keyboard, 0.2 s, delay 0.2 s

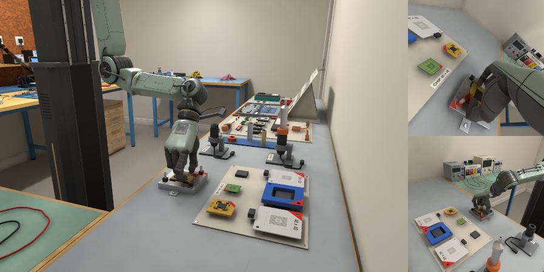R -49 360 754, 2 100 0, -34 1 -94, 23, tips 22 26 129, 23 84 131, 8 54 76, -14 52 67. Base. Camera 381, 0 30 96, 100 0 0

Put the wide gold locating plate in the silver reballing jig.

> thumb 0 -5 2 index -1 4 1
